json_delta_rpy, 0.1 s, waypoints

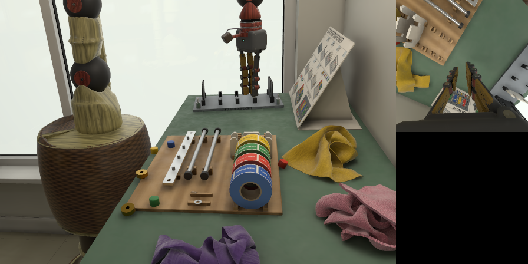R 559 33 139, 0 1 -100, -65 76 1, 20. Camera 690 -1101 450, -25 90 -36, 97 24 -7

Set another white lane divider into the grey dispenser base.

{"arm": {"position": {"x": 12.4, "y": -75.8, "z": 0.1}, "rotation": {"roll": -0.8, "pitch": 0.0, "yaw": -15.3}}}
